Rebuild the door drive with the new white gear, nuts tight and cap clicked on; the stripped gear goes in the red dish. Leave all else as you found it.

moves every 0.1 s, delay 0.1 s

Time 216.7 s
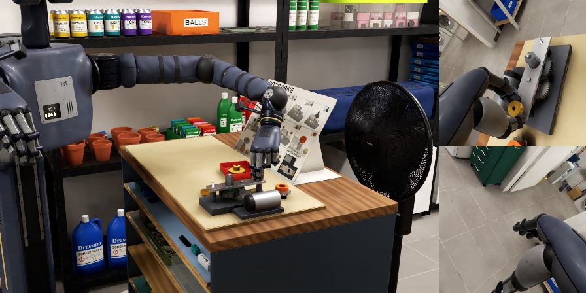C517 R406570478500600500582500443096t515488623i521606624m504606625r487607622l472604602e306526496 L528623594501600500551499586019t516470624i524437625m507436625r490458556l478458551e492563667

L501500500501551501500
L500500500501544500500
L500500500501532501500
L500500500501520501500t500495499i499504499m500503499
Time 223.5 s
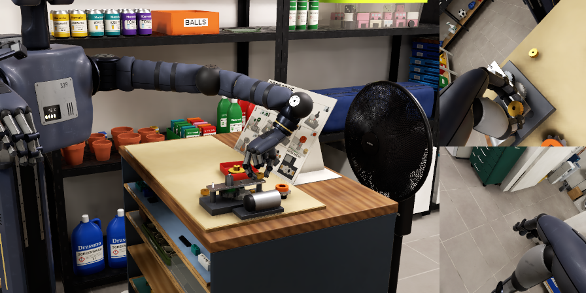C517 R407570478500600500582500443096t515488623i521606624m504606625r487607622l472604602e306527496 L528623594501600500598499521022t515471624i524435625m506434625r490457556l478459551e493565643

L500500500500485500500t500504500i500496500m500496500r500501502l500501501
L500500501500472500500t500504500i500497500r500503503l501503503e501497534
L500500501499460500500r500502506l500502505
L500499501499452500500r500501504
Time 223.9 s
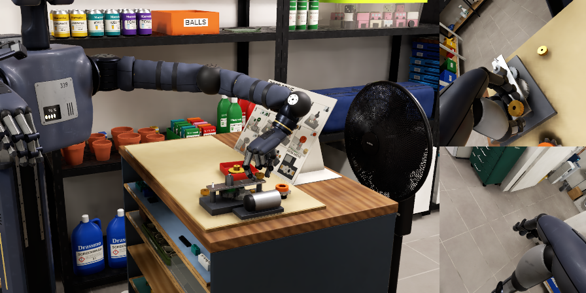C517 R407570478500600500582500443096t515488623i521606624m504606625r487607622l472604602e306527496 L528623594501600501587499549031t515476624i524430625m506430625r490460559l479461554e493565656

L499499501499448500500r500500503l501501503e491494560
L499499500499447500500r500500502l501500502
L499499499498447499500r500500502
Re499500500 L500499499498451499500r500500502l500500501e487484536
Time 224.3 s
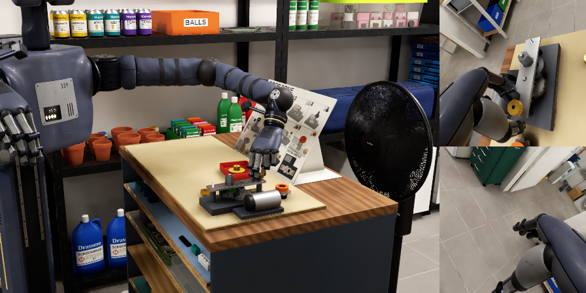C517 R407570478500600500582500443096t515488623i521606624m504606625r487607622l472604602e306527496 L528623594500600502529498596031t515477624i524430625m506430625r490460563l479461558e489562678

L500499500498459500500r500500502l500500502
L500499500499464500500
L499500500500466500500
L499499500499468500500
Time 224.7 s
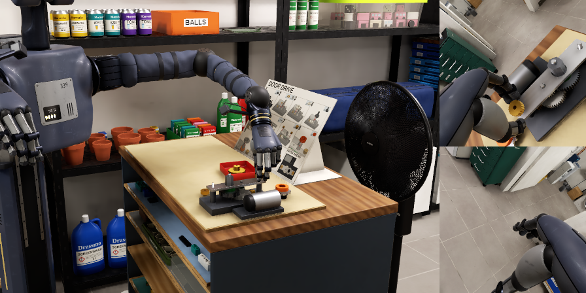C517 R407570478500600500582500443096t515488623i521606624m504606625r487607622l472604602e306527496 L528623594500600501469499595032t515477624i524430625m506430625r490460565l479461560e486555686

L499500500499468500500
L500500500500467500500e501500498
L501499499500464499500
L501500499500460499500
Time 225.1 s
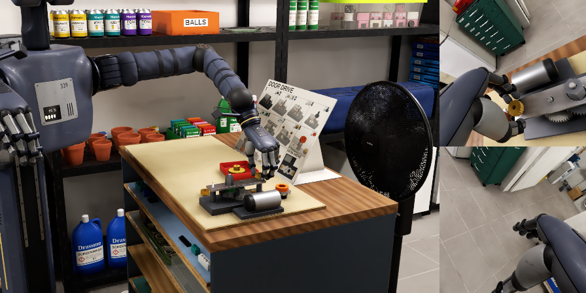C517 R406570478500600500582500443096t515488623i521606624m504606625r487607622l472604602e306527496 L528623594500600501428500570032t515477624i524430625m506430625r490460566l479461560e486555685

L501499499499456500500
L500500499500451500500e512497466
L500500499500448500500
L501500500500446500500e512499451
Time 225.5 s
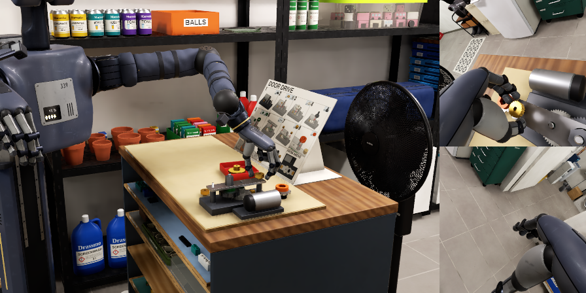C517 R407570478500600500582500443096t515488623i521606624m504606625r487607622l472604602e306527496 L528623594500600500400500509032t515477624i524430625m506430625r490460566l479461560e491554672

L500500500501446500500
L500500500501448500500e506502452
L499501500501454501500t500494500i500505500m500506500
L499499500500465501500t500490500m500510500
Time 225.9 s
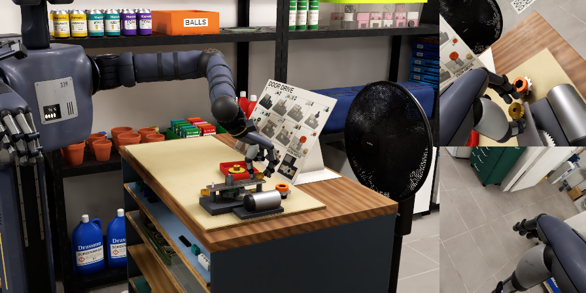C517 R407571478500600500582500443096t515488623i521606624m504606625r487607622l472604602e306527496 L529623594501600500422501437031t515476624i524430625m506430625r490460566l479461560e493555653

L499500500500477501500t500496500i500505500m500505500
Lt501502500i500505500m500504500
L500501501501497500500t501499500i500502500m500501500
Lt501493499m500503499l500500499
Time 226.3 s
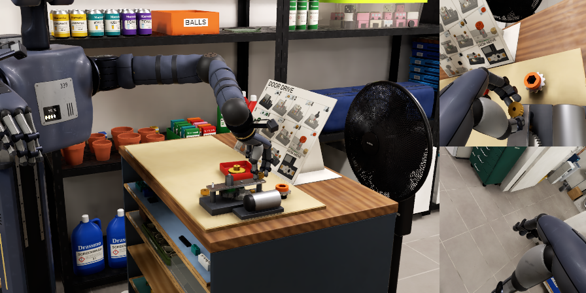C517 R406570478500600500582500443096t515488623i521606624m504606625r487607622l472604602e306527496 L528623594501600500443500418022t515474625i524437625m506436626r490460566l479461560e493557649

Lt501487497i499502499m500504498r500500497l500500498
L500500500500504500500t500492498i499501499m500502499l501500497
L500500500500512500500m500503498r500500497
L500500501500523500500t500492498i499502499m500504498r500500497l501499497
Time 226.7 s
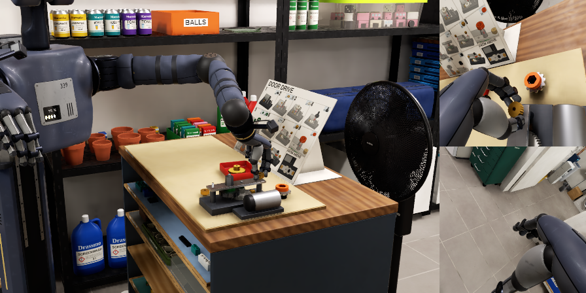C517 R406570478500600500582500443096t515488623i521606624m504606625r487607622l472604602e306527496 L528623594501600500440501420020t515471624i524437625m506436626r490460563l479461557e493557650

L501500501500536500500t500491498i500503499m500505498e499493528
L501500501500546500500t500490498r500500497l500500498
L500500501500551500500t500489497i500504499r500500497l500500498
L500500501500553500500t499487496m500505498l500500498e491498546
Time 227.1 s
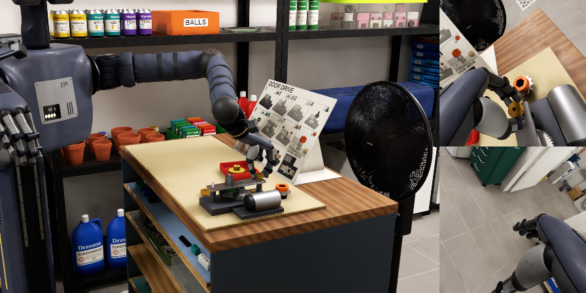C517 R406570478500600500582500443096t515488623i521606624m504606625r487607622l472604602e306526496 L528623594501600500406501465019t516471624i524437624m506437625r491460560l479461554e492555665

L501500501500554500500i499504499r499499498l500499498
L501500501500553500500
L501500501500548500500l500499499e488498532
L501500501500544500500r500499499l500499499
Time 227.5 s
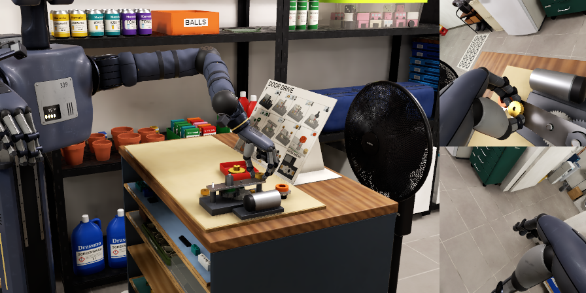C517 R406570478500600500582500443096t515488623i521606624m504606625r487607622l472604602e306527496 L528623594500600501409500541018t516470624i524437625m506437625r490459557l479460552e487554682

L501500501500539500500e494497513
L501500501499535501500
L501500501499532501500t498489497m499506498r500498499l500499499
L501500501500532500500
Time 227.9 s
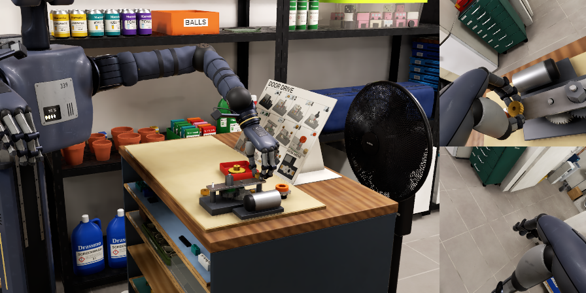C517 R406570478500600500582500443096t515488623i521606624m504606625r487607622l472604602e306527496 L528623594500600501445500584018t516470624i524437625m506437625r490458556l478459551e486554686

L501500500500532500500
L502500500500533500500e504516493
L501500500500534501500
L501500500500540501500t497489497
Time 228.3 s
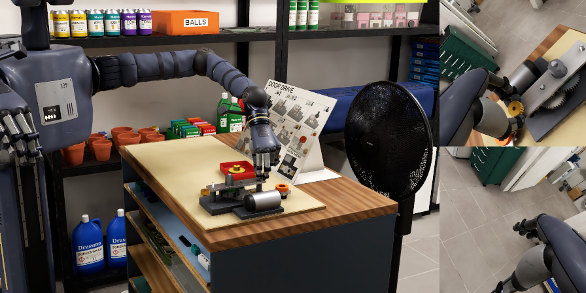C517 R406570478500600500582500443096t515488623i521606624m504606625r487607622l472604602e306527496 L528623594501600501490499600018t516470624i524437625m506437625r490457556l478458550e487560683

L501500500500546501500
L501500500500551501500
L501500500500553501500e513506445
L501500500500553501500
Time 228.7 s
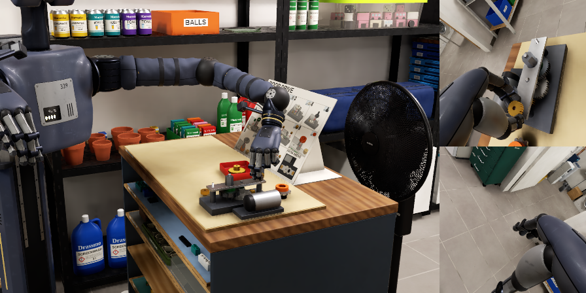C517 R406570478500600500582500443096t515488623i521606624m504606625r487607622l472604602e306527496 L528623594501600500556499583018t514470624i524436625m505437625r490457556l478458550e492564666

L500500499501550500500
L500500499501540500500
L500500500501529501500t498492498
L500500500501517501500t499496499i500502499m500503499
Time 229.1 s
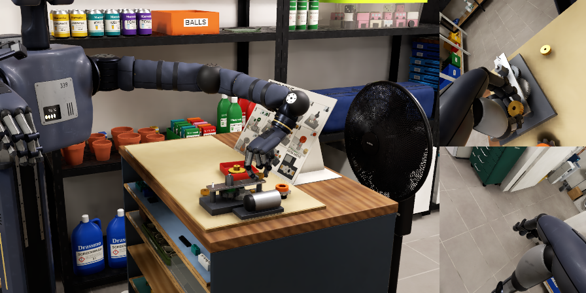C517 R407570478500600500582500443096t515488623i521606624m504606625r487607622l472604602e306527496 L528623594501600499595499531018t514469624i524436625m505436625r490457556l478458550e493566646

L500500500501508500500t501500500i500499500m500499500
L500500500500502500500t501501500i500497500m500498500
L500500500500498500500t500503500i500497500m500497500
L499500500500491500500t500504500i500496500m500496500e502497510
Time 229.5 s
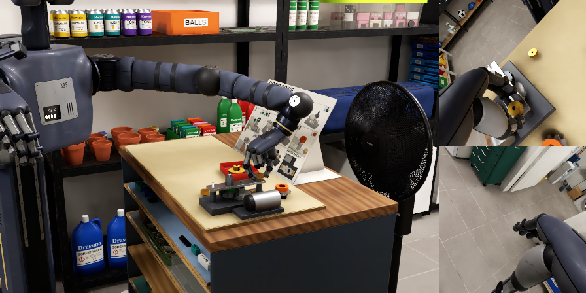C517 R407570478500600500582500443096t515488623i521606624m504606625r487607622l472604602e306527496 L528623594501600500598499521022t515471624i524434625m505434625r490457556l478458550e493566643

L499500500500483500500
L500500501500471500500t500503500m500497500r500501502l500501501
L500500500499459500500r500502506l501502505e499498549
L500500501499450500500i500499500m501499500r500502504l500502504
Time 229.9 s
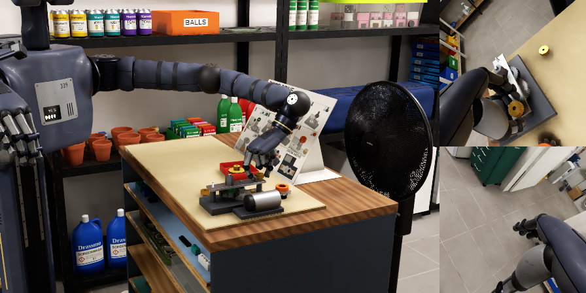C517 R407570478500600500582500443096t515488623i521606624m504606625r487607622l472604602e306527496 L528623594501600501586499552030t514475624i524431625m505430625r490458557l478459551e493565657

L500499501499447500500t501501500r500503504l501501505
L500498501499447500500r500502503l501501504e488491553
L499498500498447499500r500501503l501501504
L499499499498453499500r500500502l500500502e487484534
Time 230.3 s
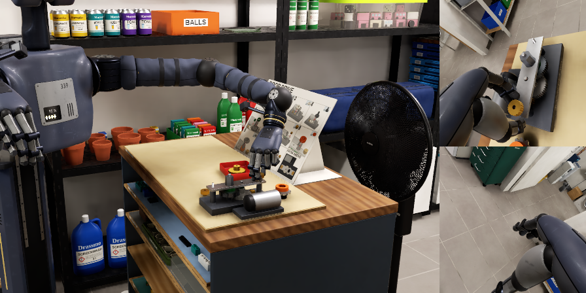C517 R407570478500600500582500443096t515488623i521606624m504606625r487607622l472604602e306527496 L528623594500600502525498597031t515476624i524430625m506430625r490461563l479461558e489561679

L499500499499461500500r500500502l500500501
L500500500499465500500
L500500500499466500500r500499501
L500499499499467500500r500499501e498484501
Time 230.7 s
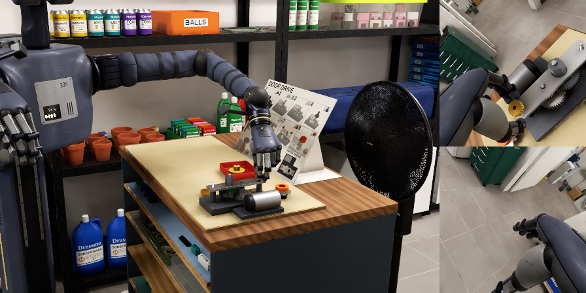C517 R407570478500600500582500443096t515488623i521606624m504606625r487607622l472604602e306527496 L528623594500600501467499594031t515476624i524430625m506430625r490461565l479461559e486556686

L499499499500468500500
L499499500500467500500
L500500500500463500500
L501500499499460499500e507496482
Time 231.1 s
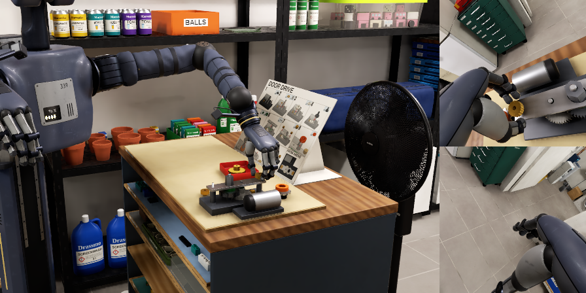C517 R406570478500600500582500443096t515488623i521606624m504606625r487607622l472604602e306527496 L528623594500600501426499567031t515476624i524430625m506430625r490460566l479461559e486552684

L501500499499456499500
L501500499500450500500
L500500499500446500500e512496456
L500500500500445500500
